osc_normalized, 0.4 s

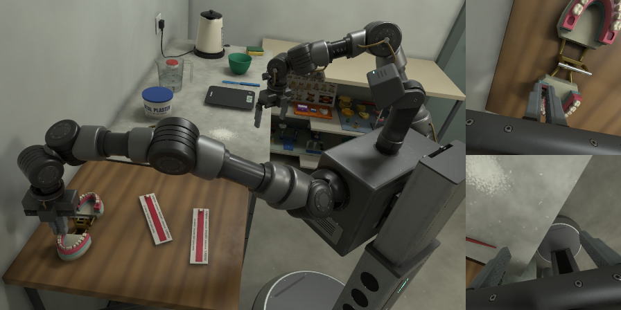R 452 60 121, 0 0 -100, 0 -100 0, 110. L 378 806 51, 0 0 -100, -51 -86 0, 8. Base. Camera -296 838 774, 61 -51 -61, -58 -81 10

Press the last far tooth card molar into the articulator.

[0.000, 0.000, 0.000, 0.000, 0.000, 0.000, -1.00, 0.000, 0.000, 0.000, 0.000, 0.000, 0.000, 0.67, 0.000, 0.000, 0.000]
